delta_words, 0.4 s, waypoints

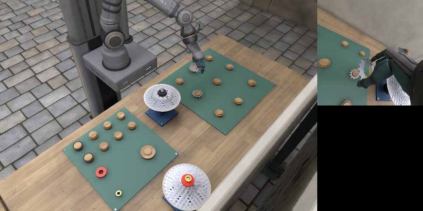R 182 726 844, 12 99 8, 37 3 -93, 44, tips 13 0 105, 12 77 106, 5 37 58. Base. Camera 892, 1 77 64, 100 -1 0

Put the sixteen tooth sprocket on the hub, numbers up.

R left 136 up 23 near 115 tipnear 7 ccw 20 tipleft 9 close 15t500504500i500496500m500500500 B500500500
